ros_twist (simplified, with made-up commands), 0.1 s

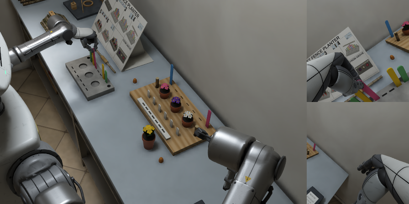R 495 -458 515, 0 0 -100, 100 0 0, 104, tips 9 -10 133, 25 112 135, 7 113 135, -11 113 131. L 647 585 151, 17 -3 -99, -98 12 -17, 0, tips 18 -47 133, 18 -59 135, 7 -48 68, -11 -46 60. Base. Camera -15 -723 1327, 43 53 -73, 79 -61 2

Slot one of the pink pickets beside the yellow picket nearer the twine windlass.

right_twist: {linear: {x: 0.004, y: -0.001, z: -0.002}, angular: {x: 0.00, y: 0.00, z: 0.00}}
right_gripper: {position: 0.104}
right_thumb: {thumb_x: 0.000, thumb_y: 0.000, thumb_z: 0.000}
right_index: {index_x: 0.000, index_y: 0.000, index_z: 0.000}
right_middle: {middle_x: 0.000, middle_y: 0.000, middle_z: 0.000}
right_ring: {ring_x: 0.000, ring_y: 0.000, ring_z: 0.000}
left_twist: {linear: {x: 0.004, y: 0.001, z: -0.021}, angular: {x: 0.00, y: 0.00, z: 0.00}}
left_gripper: {position: 0.000}
left_thumb: {thumb_x: 0.000, thumb_y: 0.000, thumb_z: 0.000}
left_index: {index_x: 0.000, index_y: 0.000, index_z: 0.000}
left_middle: {middle_x: 0.000, middle_y: 0.000, middle_z: 0.000}
left_ring: {ring_x: 0.000, ring_y: 0.000, ring_z: 0.000}
cmd_vel: {linear: {x: 0.000, y: 0.000}, angular: {z: 0.00}}
